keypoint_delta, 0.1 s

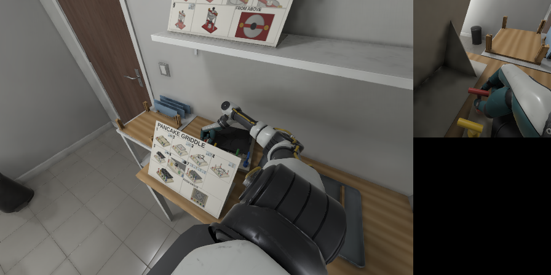R -12 601 524, -25 80 -55, -91 -1 40, 0, tips 15 35 124, 16 54 126, 7 45 63, -10 43 56, -22 42 51. Base. Head -49 46. Camera 1556, 0 72 69, 100 0 0

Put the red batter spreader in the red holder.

R499506500501500501501500501t502513496i502487495m500500500r500500500l501500500 B500500500
